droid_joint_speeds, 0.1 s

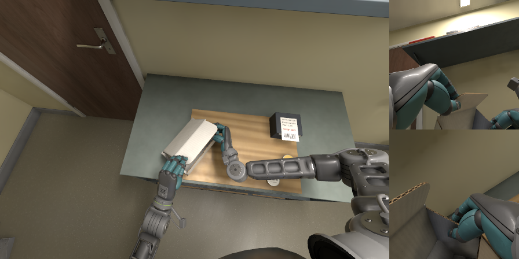R joints 17 52 -79 112 123 69 5, 451 -174 131, 77 54 -33, 60 -80 10, 0, tips 15 40 124, 25 53 126, 6 52 124, -10 42 56. L joints -27 22 -36 116 6 27 10, 334 -27 229, 63 -72 -29, -39 3 -92, 0, tips 15 -37 124, 20 -51 125, 5 -49 126, -13 -47 122. Torso joints 477. Base. Camera 213 -20 816, 34 -13 -93, -36 -93 0

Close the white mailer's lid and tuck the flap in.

[0.02, 0.11, -0.16, 0.07, -0.01, 0.25, 0.20, 1.00, 0.000, 0.000, 0.000, 0.000, 0.000, 0.000, 0.000, 0.000, 0.000, 0.000, 0.000, 0.000, 0.08, 0.02, -0.12, 0.07, -0.06, -0.17, 0.00, 1.00, 0.000, 0.000, 0.000, 0.000, 0.000, 0.000, 0.000, 0.000, 0.000, 0.000, 0.000, 0.000, -0.005, 0.000, 0.000, 0.00]
